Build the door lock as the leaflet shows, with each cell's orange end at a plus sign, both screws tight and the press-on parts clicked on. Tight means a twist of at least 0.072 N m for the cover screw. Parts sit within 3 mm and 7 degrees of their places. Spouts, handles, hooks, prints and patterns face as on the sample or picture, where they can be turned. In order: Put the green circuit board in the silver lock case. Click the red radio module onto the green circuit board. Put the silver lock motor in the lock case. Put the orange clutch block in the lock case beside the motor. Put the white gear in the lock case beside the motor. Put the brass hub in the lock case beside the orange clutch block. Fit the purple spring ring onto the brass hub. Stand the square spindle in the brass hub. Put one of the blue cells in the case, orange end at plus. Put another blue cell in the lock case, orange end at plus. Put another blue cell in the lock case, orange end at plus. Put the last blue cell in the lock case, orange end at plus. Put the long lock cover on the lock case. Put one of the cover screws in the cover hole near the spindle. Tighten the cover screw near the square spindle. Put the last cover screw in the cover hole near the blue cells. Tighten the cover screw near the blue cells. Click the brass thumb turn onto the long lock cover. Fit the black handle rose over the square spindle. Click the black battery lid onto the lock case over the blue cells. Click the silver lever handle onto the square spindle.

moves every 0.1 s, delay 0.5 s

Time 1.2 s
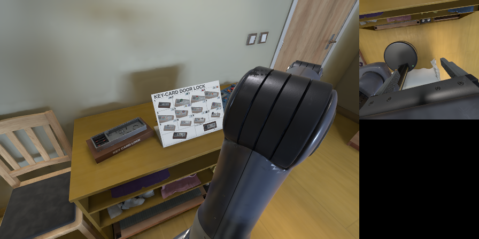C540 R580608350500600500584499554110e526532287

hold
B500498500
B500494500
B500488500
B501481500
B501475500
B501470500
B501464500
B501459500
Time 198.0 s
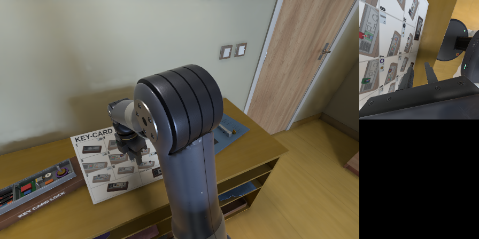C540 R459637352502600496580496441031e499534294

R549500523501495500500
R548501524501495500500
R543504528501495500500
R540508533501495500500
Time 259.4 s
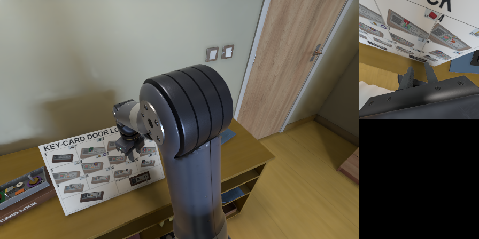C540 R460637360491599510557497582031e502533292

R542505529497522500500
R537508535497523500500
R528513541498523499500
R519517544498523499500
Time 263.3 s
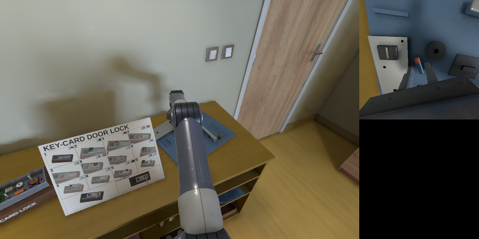C540 R497678436500600500588500453031e505589357

hold
hold
hold
R500499499500500500491
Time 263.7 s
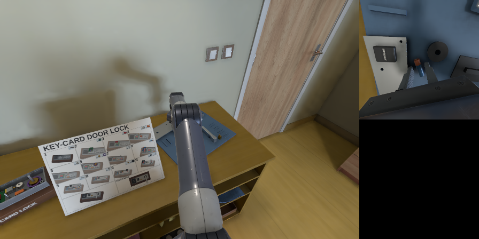C540 R497681436500600500588500453031e505591357

hold
R500499499500500500491
R501499499500500500491
R501499500500500500492
R500499500500500500494
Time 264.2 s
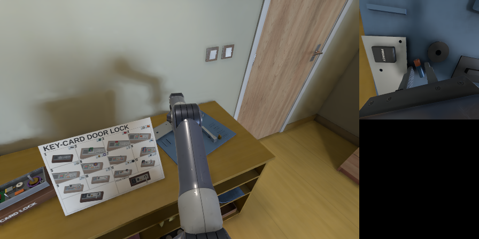C540 R497681436500600500588500453031e504591358

R500500499
R500499499500500500494
hold
hold
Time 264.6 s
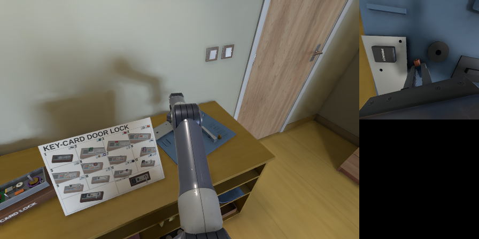C540 R497681436500600500588500453014e505591358

R500494499
R500487499
R500477498501499500500
R501469495500496500500
R501461484500491500500
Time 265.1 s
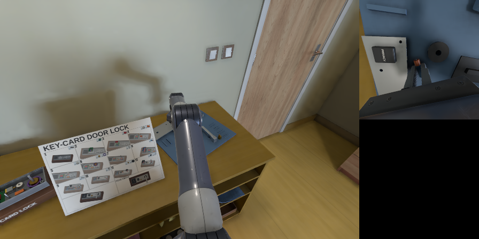C540 R497681436500600499588500453013e504592358

R502459472499486499500
R502460464499482499500
R502464460498480500500
R503467458498479500500
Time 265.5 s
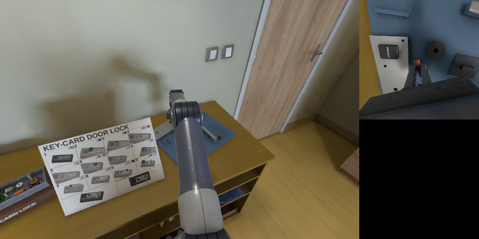C540 R497673435500600500589500455013e505586355

R503468456498477499500
R503468456498476499500
R502468456498475500500
R499469456498474500500
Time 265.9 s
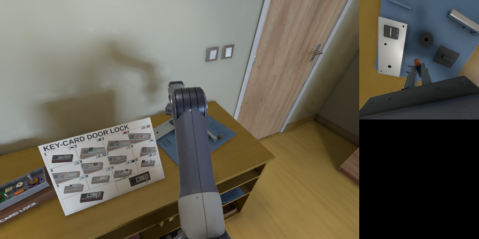C540 R498656421501600499598499479013e505565343

R495470456498474500500
R488473457497475500500
R480477459497475500500
R470484463497475500500
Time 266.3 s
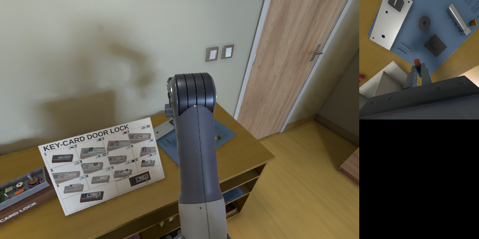C540 R498644405502600498599498510013e506553331

R462489466497476501500
R457494471498477501500
R454497476498478501500
R452499478498480501500
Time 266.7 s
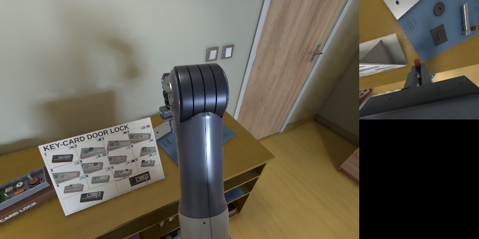C540 R494631386503600496588499547013e506541314

R454499480498482501500
R460499481498485501500
R467500484498489501500
R481500492499495501500
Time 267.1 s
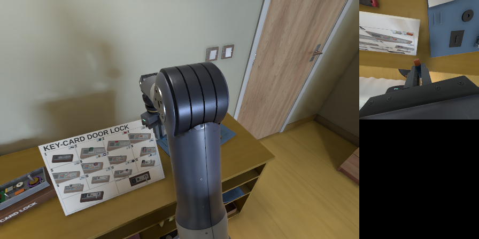C540 R477627373505600494565501576013e502536303

hold
R501499499500500500500
hold
B500501500
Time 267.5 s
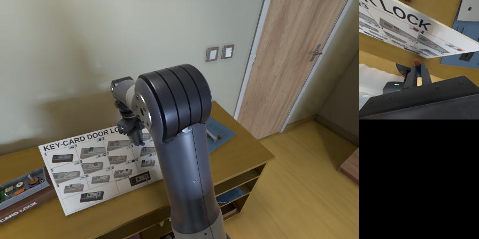C540 R456627364506600493543504590013e495537302

R501500500 B501505500
B503514500
B504525500
B506534500
